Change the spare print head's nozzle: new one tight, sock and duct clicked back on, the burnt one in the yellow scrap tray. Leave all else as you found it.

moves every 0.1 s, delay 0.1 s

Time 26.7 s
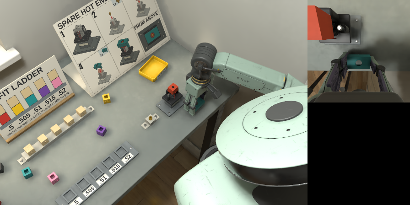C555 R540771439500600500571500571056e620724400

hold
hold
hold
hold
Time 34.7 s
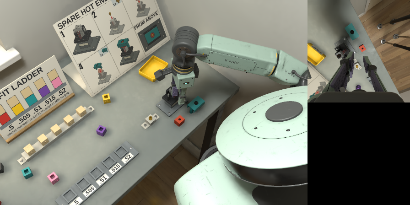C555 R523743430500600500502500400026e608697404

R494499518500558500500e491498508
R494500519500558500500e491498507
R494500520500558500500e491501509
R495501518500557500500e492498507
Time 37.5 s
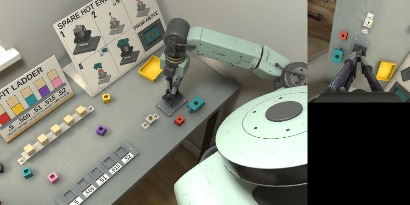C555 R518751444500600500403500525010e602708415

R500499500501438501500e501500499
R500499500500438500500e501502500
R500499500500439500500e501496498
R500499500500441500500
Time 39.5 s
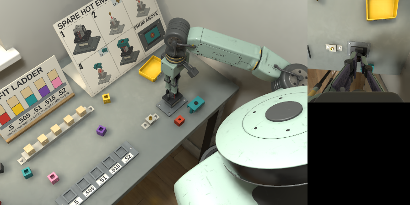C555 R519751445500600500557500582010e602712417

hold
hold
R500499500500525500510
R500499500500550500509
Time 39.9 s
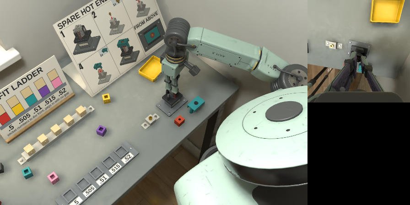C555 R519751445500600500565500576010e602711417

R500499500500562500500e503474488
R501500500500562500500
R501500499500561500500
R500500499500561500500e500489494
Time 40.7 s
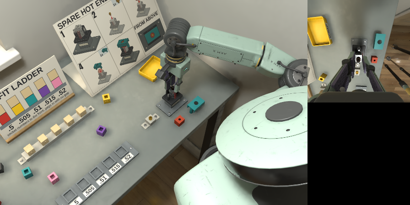C555 R519751444500600500558500419019e602699411

R500500500500561500500e501501500
R499500500500561500500e500504502
R499500500500561501500e500501500
R499500500500560500500e500501501
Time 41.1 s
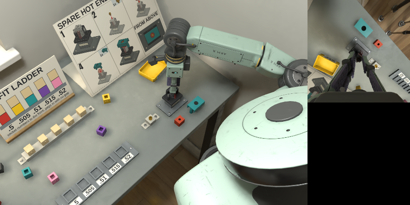C555 R519751444500600500472500404019e602700411

R500500500500560500500e500498499
R499500500500561500500e500500500
R500500500500561500500e501501500
R500500501500561500500e500499500
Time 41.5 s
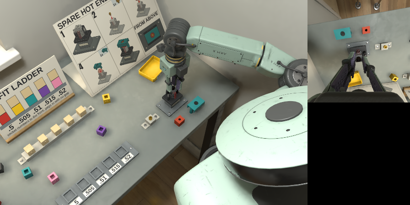C555 R518751444500600500408500461019e602700412

R500500501500561500500e500501501
R500500500500562500500e500498499
R500500500499560500500e500500500
R500500500499560500500e500499499
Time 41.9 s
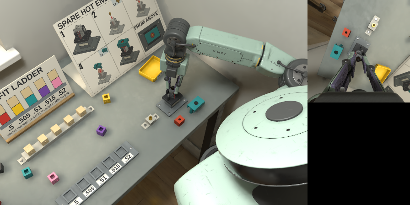C555 R519751445500600500412500548019e602699411

R500500501500561500500e500500500
R501500501500552500481
R500500500500510500500
R500500500500466500500e501517508
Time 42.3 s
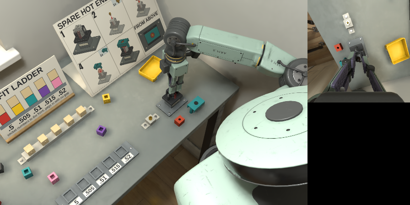C555 R519751445500600500455500589014e602698411

R499500500500444500500
R500500500500440500500
R500500500501438500500e500518508
R500500500500440500500e500509504
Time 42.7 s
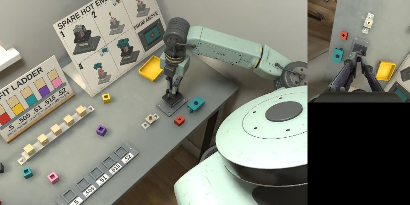C555 R519751444500600500403500524010e602708415

R500500500500440500500e501499499
R500500500500439501500e501500499
R500500500500439500500e501501500
R500500500500439500500e500502501
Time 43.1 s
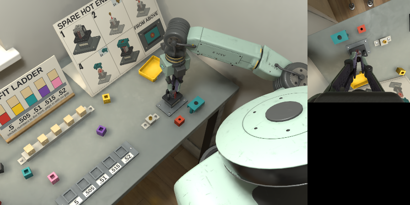C555 R518751444500600500420500439010e602708416

R501500500500439500500e501497498
R501500500500439501500e501503500
R501500500500439500500e501499499
R501500500500440500500e501499499
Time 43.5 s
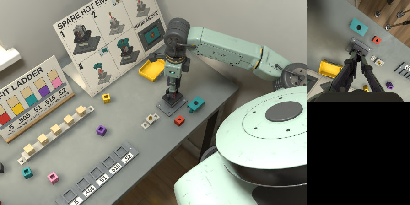C555 R519751444500600500498500400010e602708415

R501500500500439500500e501499499
R501500501500439500500e502498498
R501500501500440500500e500500500
R501500501501439500500e500500500
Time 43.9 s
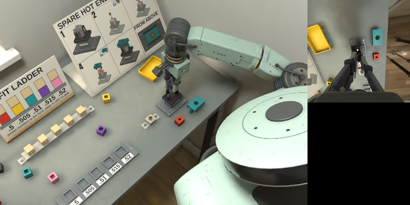C555 R519751444500600500576500436010e602708415

R501500501501438500500e500503501
R500500501500438500500e500497499
R500500501500439500500e499502501
R500500501501439500500e499499500
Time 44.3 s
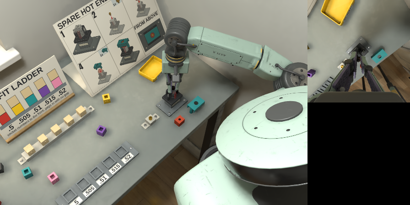C555 R519751444500600500598500521010e602708415

R500499501501440500500e500504502
R500499501500443500500
R500500501500463500500
hold
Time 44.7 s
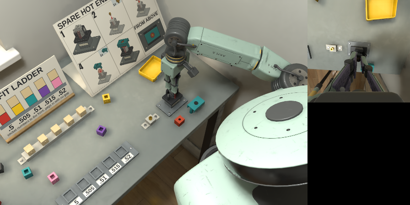C555 R519751445500600500557500582010e602712417

hold
R500500501500500500500
hold
hold
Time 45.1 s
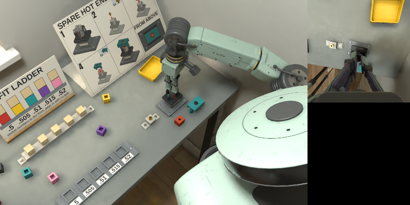C555 R519751445500600500555500583010e602712417

R500500501500525500510e502488494
R500501500500551500509
R500501500500561500500
R500500500500562500500
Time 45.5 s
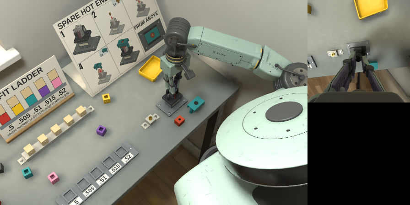C555 R519751445500600500592500540019e602706414

R500499500500562500500
R501500499500561500500e501487493
R500500499500560500500e501497498
R500500500500562500500e500498499
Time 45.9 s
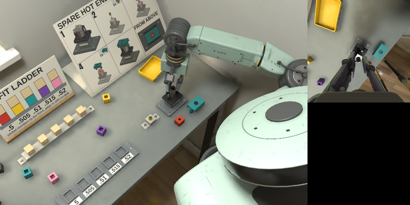C555 R519751444500600500588500452019e602700411

R499500500500560500500e500501501
R500500500500561500500e501502501
R499500500500561501500e501502500
R499500500500560500500e500502501
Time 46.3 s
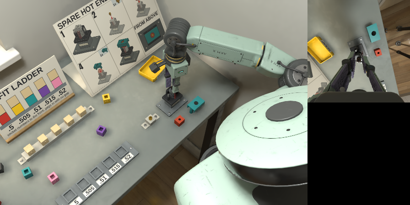C555 R519751445500600500517500401019e602700411

R500500499500560500500e500498499
R500500500500561500500e500501501
R500500500500562500500e500498499
R499500500500561500500e500500500
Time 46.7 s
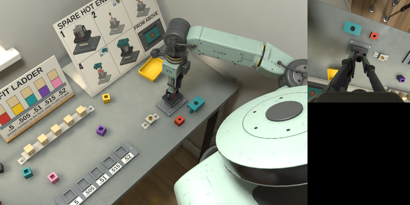C555 R519751444500600500434500425019e602700411

R500500500500561500500e500500500
R500500501500561500500e500499500
R500500501500561500500e500501501
R500500500500561500500e500498499
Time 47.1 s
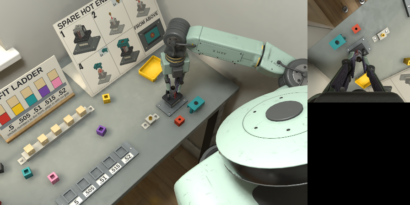C555 R519751445500600500400500506019e602699412

R500500500500560501500e500501500
R500500500500562500500e500504502
R500500501499561500500e500500500
R500500501500552500481
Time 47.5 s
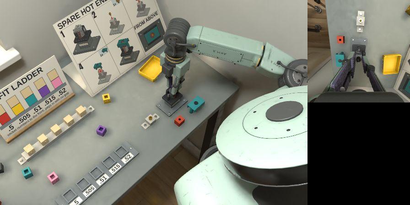C555 R519751445500600500442500582019e602700412

R500500500500511500500
R500500499500466500500e502518508
R499500500500444500500
R500500500500438500500
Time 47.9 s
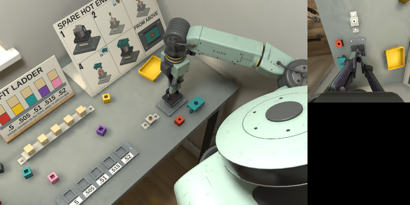C555 R519751445500600500423500564011e602704413

R500500500500439500500e500518508
R500500500500438500500e500509504
R500500500500440500500e501498499
R500500500500440500500e501501500
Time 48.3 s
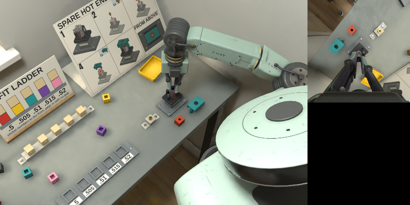C555 R518751444500600500402500480010e602708415

R500500500500439500500e501500499
R500500500500439501500e501503500
R501500500500441501500e502499498
R501500500500440500500e501501500
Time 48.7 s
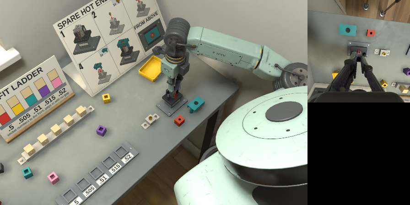C555 R519751444500600500455500411010e602708415

R501500500501439500500e500499499
R501500501500440500500e500500500
R501500501500439500500e501499499
R500500501500439500500e500497499
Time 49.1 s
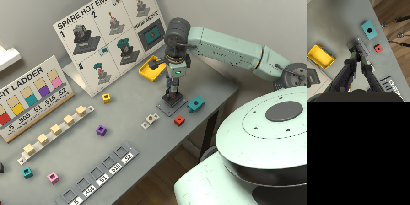C555 R519751444500600500542500409010e602708415

R500500501501439500500e500500500
R500500501501439500500e500500500
R500500501500440500500e500502501
R500500501500439500500e500498499
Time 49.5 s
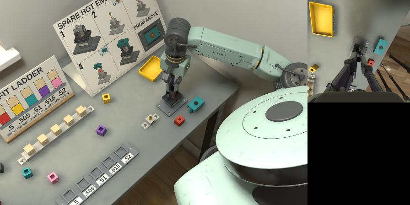C555 R519751444500600500597500476010e602708415

R500500501500439500500e500502501
R500500501501439500500e501499499
R500500501500439500500e500504502
R500500501500444500500
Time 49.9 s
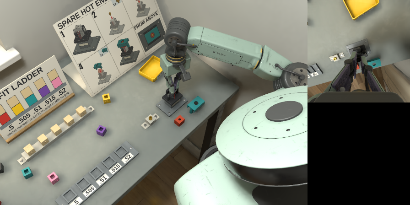C555 R519751445500600500580500560010e602709416

R500500501500463500500
hold
R500500501500498500500
hold
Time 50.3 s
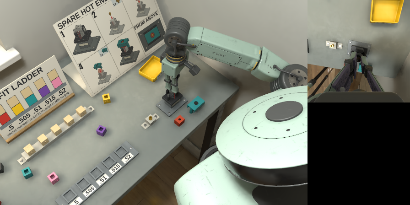C555 R519750445500600500556500583010e602712417

hold
R500500500501525500510
R500500500500550500509e504478489
R500500500500560500500
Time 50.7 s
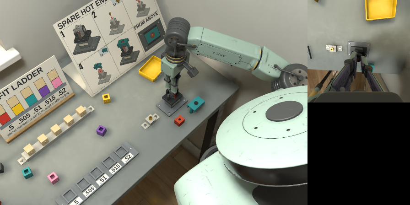C555 R519751445500600500580500560014e602708415

R501500500500562500500
R500500499500561500500
R500500500500562500500e501489494
R500499499500560501500e501499499
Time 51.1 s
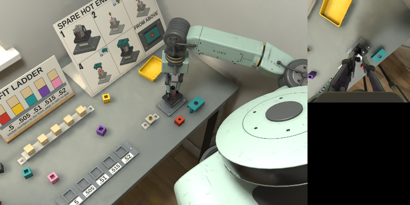C555 R519751444501600500596499473019e602699411

R500500500500560501500e501499499
R500500500500561500500e500500500
R500500499500562500500e499502501
R499500500500561500500e501503501
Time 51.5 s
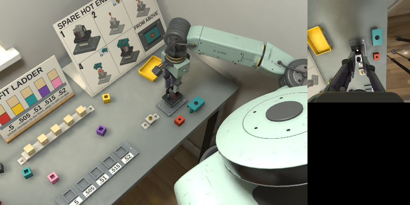C555 R519751444500600500538500408019e602700411

R499500500500560500500e500502501
R499500500500560500500e500498499
R500500500500560500500e500501501
R500500500500562500500e500497499
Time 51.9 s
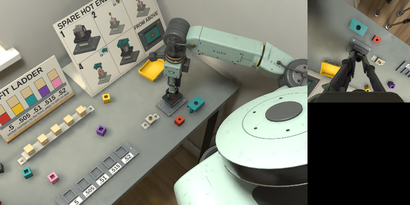C555 R519750444501600500453501412019e602700412

R499500500500562501500e500500500
R500500500500560501500e500501500
R500500501499561500500e500500500
R500500501499560500500e499503502
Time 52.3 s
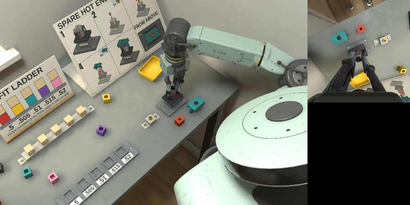C555 R519751445500600500401500483019e602699411

R500500501500560500500e500502501
R500500501500561500500e500500500
R500500500500561500500e500500500
R500500500500560500500e500498499
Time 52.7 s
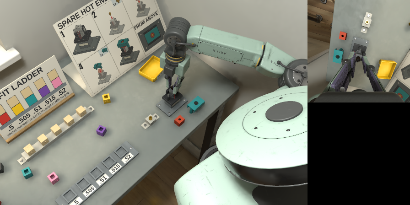C555 R518750445500600500425500566019e602700412

R501500500500553500481
R501500500500511500500
R500500500500465500500
R499500500500444500500e500528514
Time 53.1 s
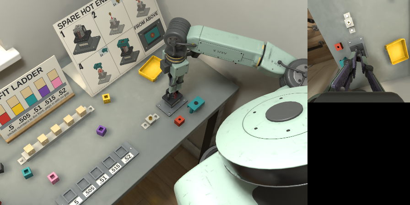C555 R519750445500600500439500579011e602700412

R499500500500439500500
R499500500500438500500e499517508
R500500500500439500500e499506503
R500500500501440500500e500498499
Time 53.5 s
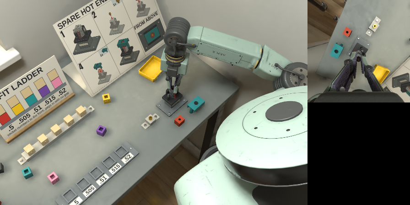C555 R519750445500600500400500502010e602708415

R500500499501440500500e500500500
R500500499500439500500e500500500
R500500500500438500500e500503501
R501500500500438500500e500498499
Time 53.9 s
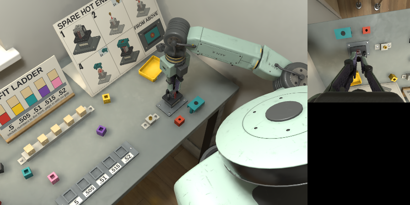C555 R518750444500600500436500424010e602708415

R501500500500438500500e501501500
R501500500500438500500e501499499
R501500500500439500500e500500500
R501500500500439500500e501499499
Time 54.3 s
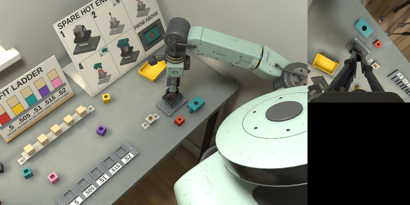C555 R519750444500600500520500402010e602708415

R501500501501439500500e501497498
R501500501501438500500e500501500
R501500501500440500500e500501500
R501500501500439500500e499502501
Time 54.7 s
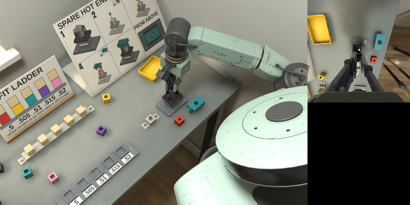C555 R519750444500600500590500455010e602708415

R501500501501440500500e500497499
R500500501501439500500e499501501
R500500501501439500500e499499500
R500500501500439500500e499504502
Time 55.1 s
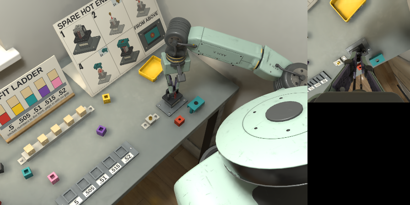C555 R519750444500600500591500542010e602708415

R500500501500443500500
R500500501501464500500
hold
R500500501500498500500
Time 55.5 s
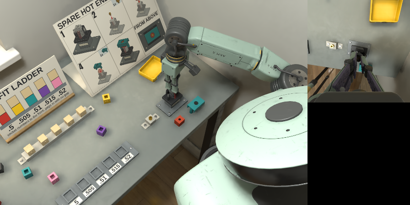C555 R519750444500600500556500583010e602712417

hold
hold
R500500501501525500510
R500500501500550500509e503478490
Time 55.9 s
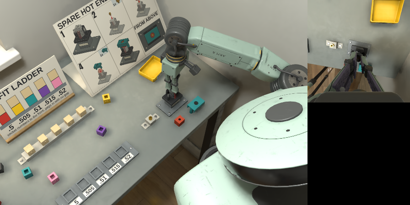C555 R519750444500600500566500575010e602711416

R500500501500561500500
R500500500500562500500
R500500499500561500500
R501500499500561500500e501489494
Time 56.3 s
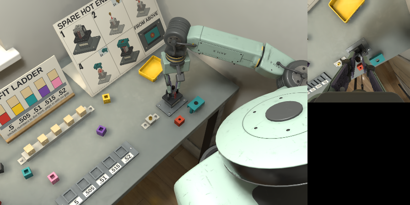C555 R519750445500600500600500494019e602700412

R500500499500560500500e501499499
R499500500500561501500e500499499
R499500500500560501500e500500500
R500500499500561500500e500502501
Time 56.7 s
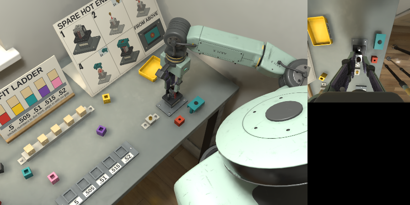C555 R519750445500600500558500419019e602699411

R500500499499560500500e500502501
R499500500499560500500e500502501
R499500500500561500500e500498499
R500500500500560500500e500502501
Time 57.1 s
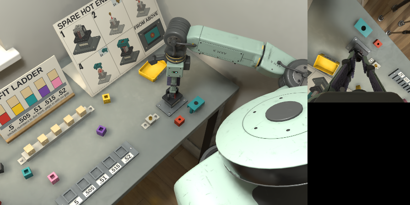C555 R519750444500600500473500404019e602699411

R500500501500561500500e500498499
R499500501500562500500e500499500
R500500500500562500500e500500500
R500500500500561500500e500500500
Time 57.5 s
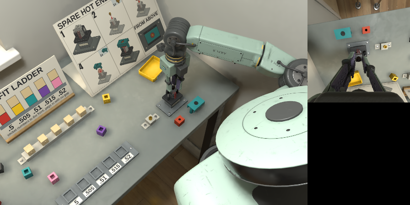C555 R518750444500600500407500462019e602699411

R500500501500560500500e500503502
R500500501500561500500e500501501
R500500500500560500500e500500500
R500500500499561500500e500501500
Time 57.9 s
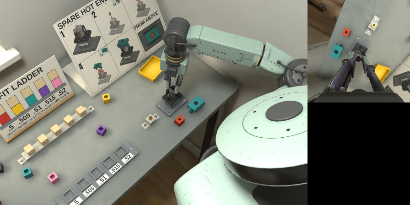C555 R519750445500600500413500549019e602700412

R500500500499560500500e500498499
R501500501500554500481
R500500500500512500500
R500500499500465500500
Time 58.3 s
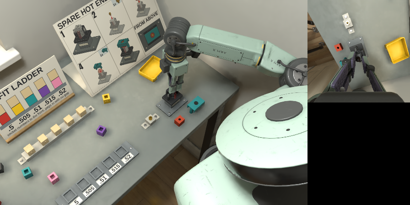C555 R519750445500600500455500589013e602698411

R499500500500444500500e501527513
R500500500500438500500
R500500500500439500500e500518508
R500500500501440500500e500508503
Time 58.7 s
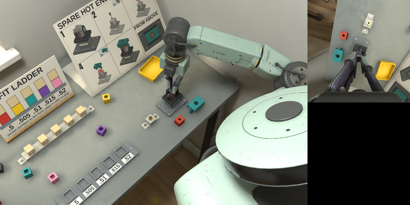C555 R519750444500600500403500525010e602707415

R500500500501438500500e501499499
R500500500500438500500e501501500
R500500500500439500500e501499499
R500500500500438500500e500502501
